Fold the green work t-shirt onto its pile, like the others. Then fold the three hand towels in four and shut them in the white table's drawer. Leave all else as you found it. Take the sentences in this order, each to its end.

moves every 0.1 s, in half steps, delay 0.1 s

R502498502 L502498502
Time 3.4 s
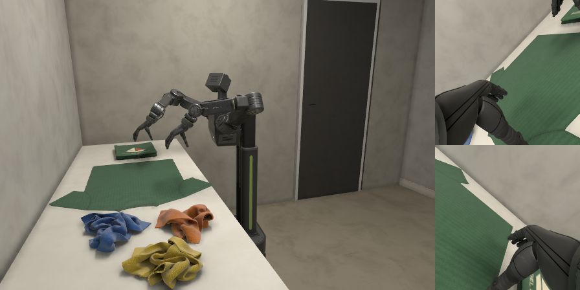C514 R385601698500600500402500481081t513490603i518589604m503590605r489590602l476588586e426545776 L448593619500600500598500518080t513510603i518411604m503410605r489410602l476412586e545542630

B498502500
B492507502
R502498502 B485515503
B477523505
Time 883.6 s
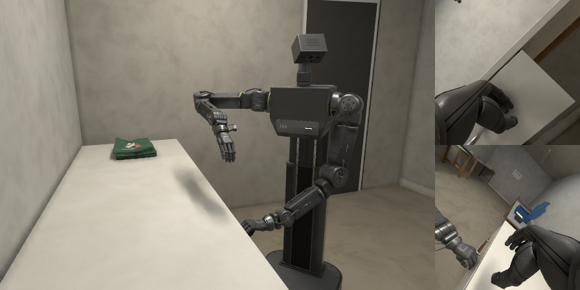C514 R511592555505598480527479406053t513507605i518572605m503573605r490573602l476575592e479540654 L520668527436574480571567521013t512474604i518448605m504448605r490447602l477445592e625614562

L484498493
L484498491
L484496491
L484496493m499489503
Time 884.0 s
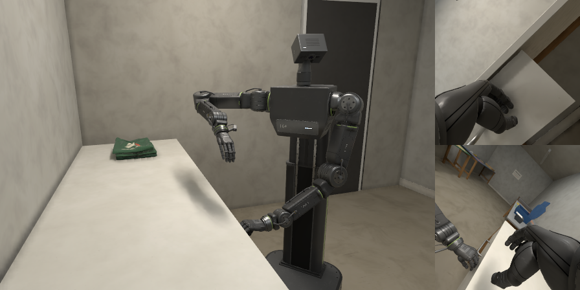C514 R511592555505598480527479406053t513507605i518572605m503573605r490573602l476575592e479540654 L518668527436574480571567521013t512474604i518448605m503448605r490447602l477445592e623613560

L484496493e484492483
L484498493
L482500491502500498500m499486504
L480500492m499484504
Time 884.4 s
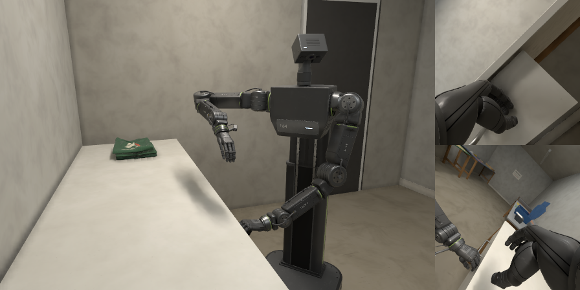C514 R511592555505598480527479406053t513507605i518572605m503573605r490573602l476575592e479540654 L517667526435574480571568521011t512474604i518448605m503452604r490447602l477445592e621612558

L500502498500500500500m499482505
L500502500502500500500m499481505
L500502498m498480505
Lm498481504
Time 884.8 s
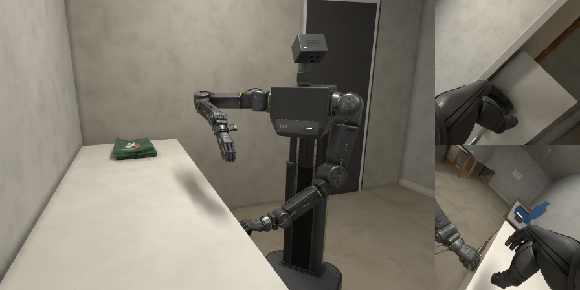C514 R511592555505598480527479406053t513507605i518572605m503573605r490573602l476575592e479540654 L517668526435574480571568521012t512474604i518448605m503450605r490447602l477445592e622612558

hold
hold
L502498500502502498500t500501500i500499500m499481503r500499500l500499500
L511498502t500503500i500497500m499479503r500497500l500498500
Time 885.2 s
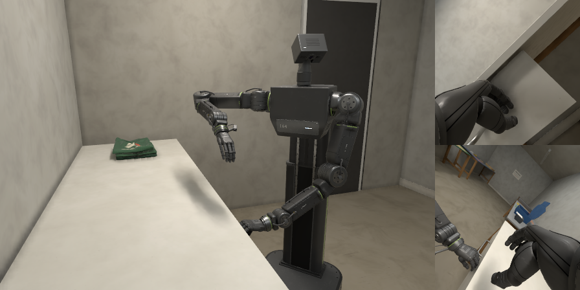C514 R511592555505598480527479406053t513507605i518572605m503573605r490573602l476575592e479540654 L518668526436574480571567521013t512474604i518448605m503449605r490447602l477445592e622612558

L523496506m499479502
L537494511m499482501l500498500
L550494517t500503500i500497500m500485500r500497500l500496500
L561494519t500504500i500496500m500498499r500496500l500496500
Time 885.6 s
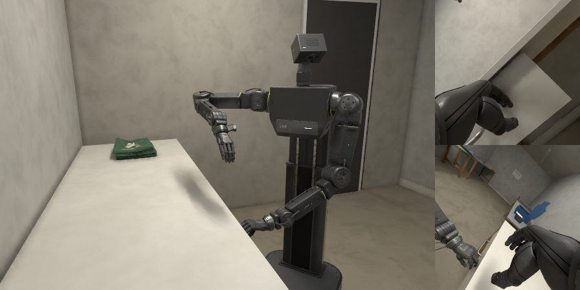C514 R511592554506598480527479406053t513507605i518572605m503573605r490573602l476575592e479540654 L521668527436575481572566521025t512476604i518445605m502432608r490444602l477443592e627613559

L565494518t500506500i500494500m501508498r500494500l500494500
L564490514t500506500i500494500r500494500l500494500
L561488511500500502500t500506500i500494500m501505499r500494500l500494500
L559486509i500497500m500502499r500497500l500497500
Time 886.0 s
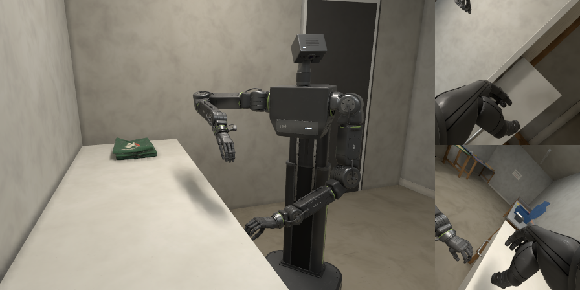C514 R511592554506598480527479406053t513507605i518572605m503573605r490573602l476575592e479540654 L532666530436575481572566521033t512482604i518438605m503435606r490438602l477436592e638615561

L556482507499500504500t500506500i500494500m500497500r500494500l500494500
L554478506t500503500i500498500m500499500r500498500l500498500
L554474504499500504500t501507500i500493500m500493500r500493500l500493500
L551472502t501502500i500498500m500498500r500498500l500499500
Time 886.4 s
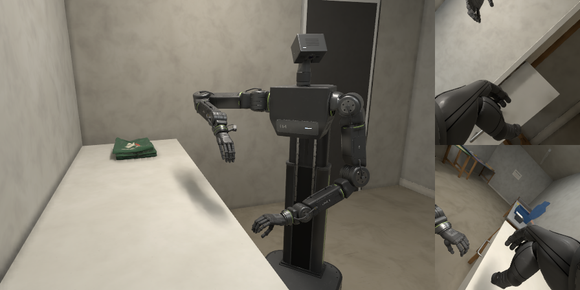C514 R511592554506598480527479406053t513507605i518572605m503573605r490573602l476575592e479540654 L541664531435574481571567521041t512488604i518433605m503433605r490433602l477431592e649615563

L551470502499500504500t500507500i500493500m500493500r500493500l500494499
L549468503t500502500i500498500m500499500r500499500l500499499
L549466501499500504500t500507500i500493500m500494500r500494500l500496499
L549466499t500502500i500498500m500498500r500498500
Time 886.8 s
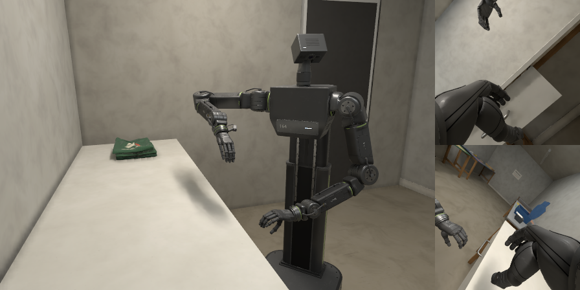C514 R511592554506598480527479406053t513507605i518572605m503573605r490573602l476575592e479540654 L549659531434573481570569521052t512493604i518428606m503428605r489428602l477426592e658614564

L548464497t500507500i500493500m500493500r500493500l500494498
L548462493t500503500i500498500m500498500r500498500l500498500
L547460489500500502500t500507500i500493500m500493500r500493500l499494498
L544456483t500503500i500498500m500497500r500497500l500498499
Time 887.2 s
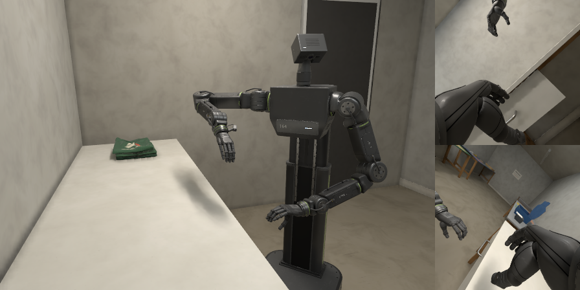C514 R511592554506598480527479406053t513507605i518572605m503573605r490573602l476575592e479540654 L557653531433572481569569521063t513498604i518422606m503423605r489422602l477421590e667611564

L541458480t500507500i500493500m500492500r500492500l500494497
L535460479t500503500i500498500m500497500r500497500l500497499
L529468482t500507499i500493499m500493500r500493500l499494497
L522476488t500506499m500494500r500494500l499496498
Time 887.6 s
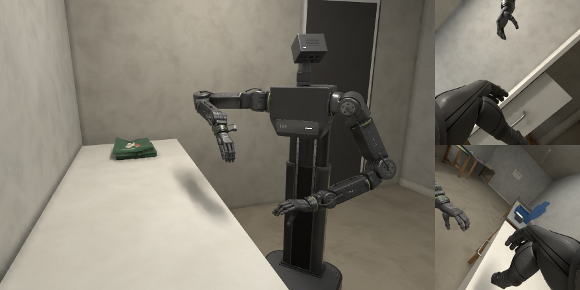C514 R511592554506598480527479406053t513507605i518572605m503573605r490573602l476575592e479540654 L563647528433572481569570521076t512505605i518416606m503416606r489416603l477416588e675607561

L513486493i500495499
hold
Ll500499499
hold
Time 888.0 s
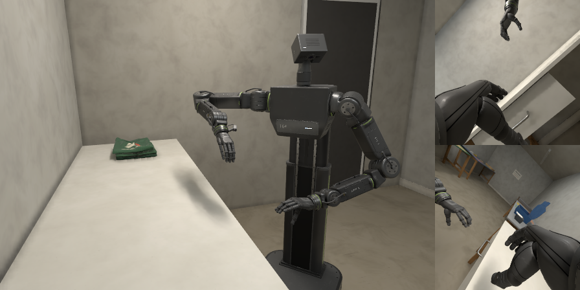C514 R511592554505598480527479406053t513507605i518572605m503573605r490573602l476575592e479540654 L565644526433572481569570521080t512510603i518411604m503411606r489410603l476413586e678605560

hold
Rt500496500i500504500m500503500r500503500l500502499
hold
Rt500497500i500503500
hold
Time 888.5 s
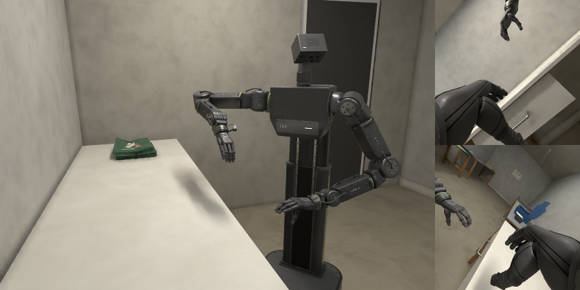C514 R511592554505598480527479406058t513504605i518575605m503575605r490575602l477575592e479540654 L565644526433572481569570521080t512510603i518412605m503411606r489410603l477415587e678605560

Rt500496500i500504500m500504500r500504500l500506498
hold
Ri500503500
hold
Rt500496500i500504500m500504500r500504500l500503499
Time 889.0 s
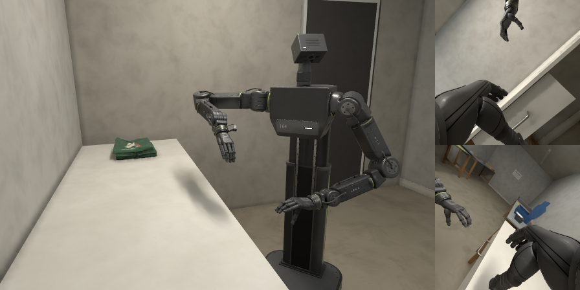C514 R511592554505598480527479406067t512499605i518579605m503579605r490579602l477580590e479540654 L565644526433572481569570521080t512510603i518412605m503411606r489410603l477415587e678605560

hold
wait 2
Rt500497500i500503500m500504500r500504500l499504498
hold
hold
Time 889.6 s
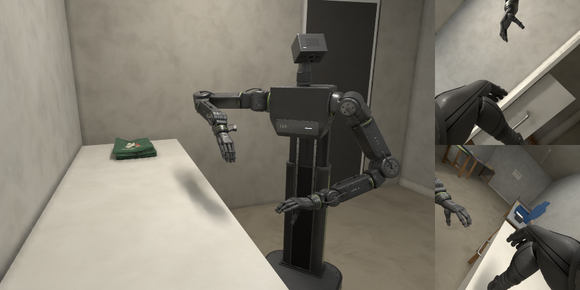C514 R511592554505598480527479406076t512495605i518584605m503583605r489584602l477582589e479540654 L565644526433572481569570521080t512510603i518412605m503411606r489410603l477415587e678605560

Rl500502499
Rt500496499i500503499m500504500r500504500l500504498
hold
hold
hold
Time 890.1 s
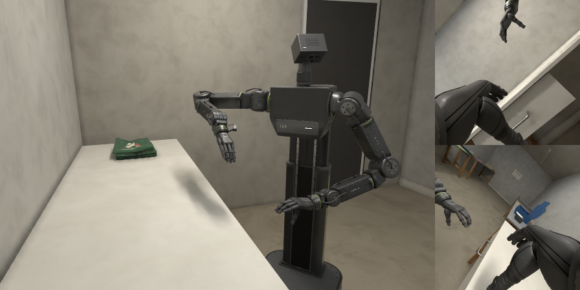C514 R511592554505598480527479406081t512491604i518588605m503589605r489590602l476587586e479540654 L565644526433572481569570521080t512510603i518412605m503411606r489410603l477415587e678605560

hold
hold
hold
hold
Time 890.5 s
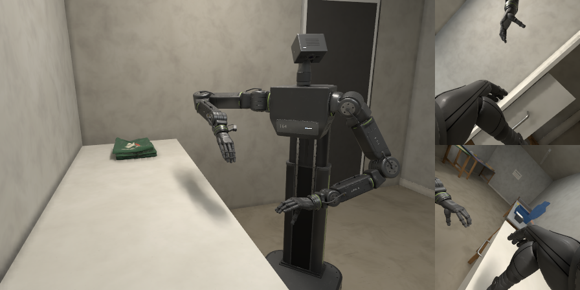C514 R511592554505598480527479406081t512490603i518589604m503590605r489590602l476588586e479540654 L565644526433572481569570521080t512510603i518412605m503411606r489410603l477415587e678605560

hold
hold
hold
hold
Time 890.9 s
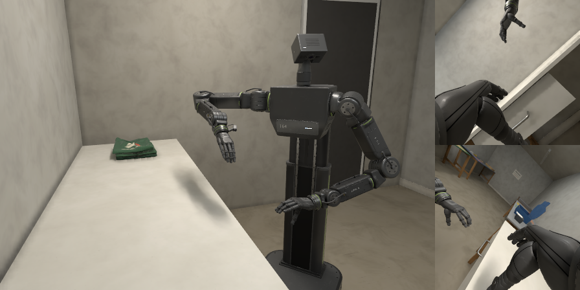C514 R511592554505598480527479406081t512490603i518589604m503590605r489590602l476588586e479540654 L565644526433572481569570521080t512510603i518412605m503411606r489410603l477415587e678605560

done
